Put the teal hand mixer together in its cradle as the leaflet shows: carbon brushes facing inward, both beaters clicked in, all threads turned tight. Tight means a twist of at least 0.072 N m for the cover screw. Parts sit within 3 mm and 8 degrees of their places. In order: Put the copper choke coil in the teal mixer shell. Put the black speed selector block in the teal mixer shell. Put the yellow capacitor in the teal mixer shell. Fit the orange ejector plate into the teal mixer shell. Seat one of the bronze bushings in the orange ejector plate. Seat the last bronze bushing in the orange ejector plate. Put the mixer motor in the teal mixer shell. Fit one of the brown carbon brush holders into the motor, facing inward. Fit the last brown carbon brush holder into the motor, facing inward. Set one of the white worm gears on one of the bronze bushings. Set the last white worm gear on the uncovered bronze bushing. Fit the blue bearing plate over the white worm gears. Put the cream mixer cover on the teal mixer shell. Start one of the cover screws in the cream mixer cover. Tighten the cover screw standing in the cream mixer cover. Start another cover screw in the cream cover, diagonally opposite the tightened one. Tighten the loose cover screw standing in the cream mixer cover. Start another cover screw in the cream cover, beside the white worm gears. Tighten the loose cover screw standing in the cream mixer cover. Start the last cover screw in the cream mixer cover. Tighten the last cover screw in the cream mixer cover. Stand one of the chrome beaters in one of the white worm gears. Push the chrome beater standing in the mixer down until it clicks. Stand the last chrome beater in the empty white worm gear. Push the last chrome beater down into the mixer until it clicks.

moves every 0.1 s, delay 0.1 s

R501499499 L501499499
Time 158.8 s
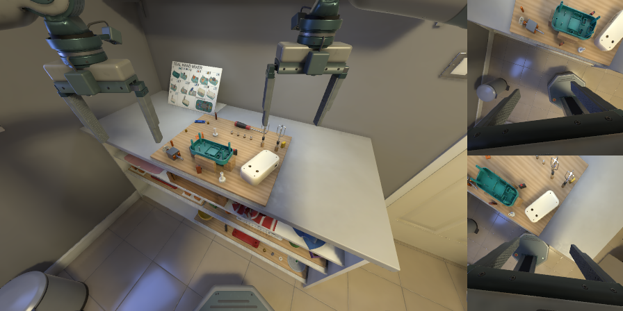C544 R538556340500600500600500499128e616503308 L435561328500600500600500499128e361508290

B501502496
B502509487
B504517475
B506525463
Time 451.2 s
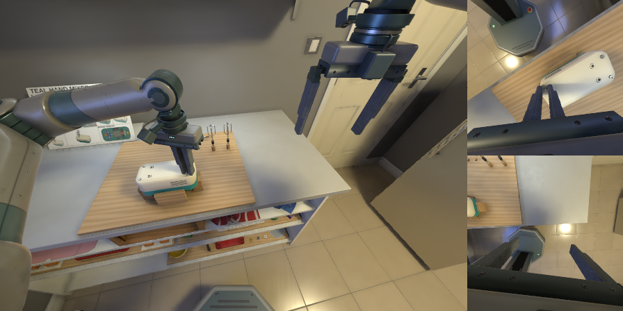C544 R556554327500600500600500499128e633506295 L463599334500600500400500501015e380546321

L500500499500424500500
L500499499500424500500
L499499499500425500500e499490498
L499499499500425500500
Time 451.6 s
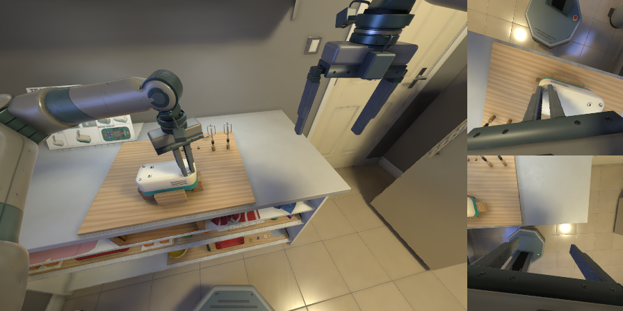C544 R556554327500600500600500499128e633506295 L463600334500600500440500420015e380543321

L499499499500424500500
L500499499500424500500
L500499499500424500500e499489498
L500499499500424500500
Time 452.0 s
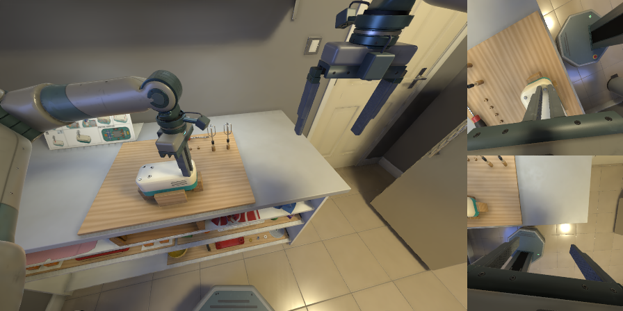C544 R556555327500600500600500499128e633506295 L463600334500600500509500400015e379540320

L500499498500424500500
L500499499500424500500
L500499499500424500500
L500499499500424500500e500488498
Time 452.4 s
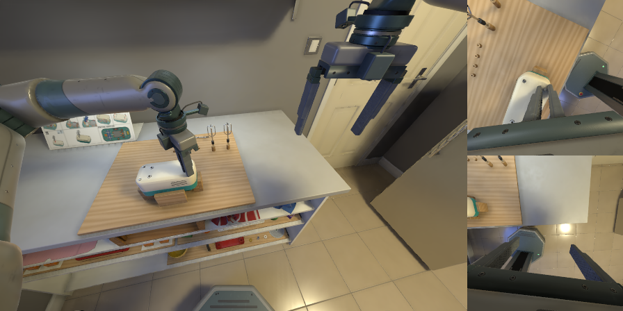C544 R556555327500600500600500499128e633506295 L463600334500600500580500440015e379537320

L500499499500425500500
L500499499500425500500
L499499499500424500500
L499499499500424499500
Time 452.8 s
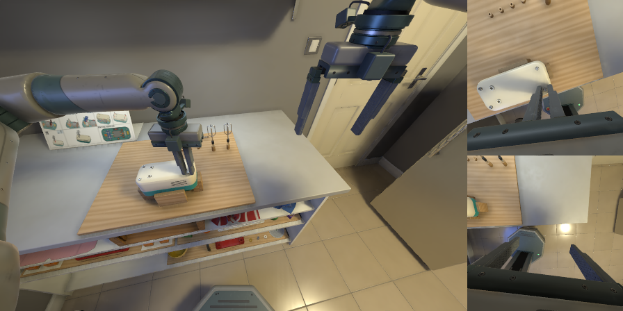C544 R556555327500600500600500499128e633506295 L463600334499600500598500519015e379533319

L500499499500424499500e500489497
L500499499500426499500
L500499499500433500500
L500500498500445500500
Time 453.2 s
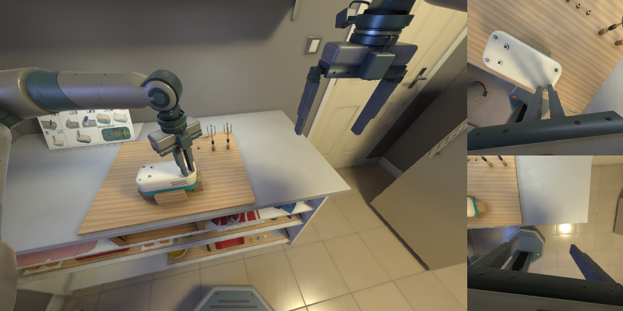C544 R556555327500600500600500499128e633506295 L463600334500600500544500590015e379530318

L500499499500463500500
hold
hold
hold
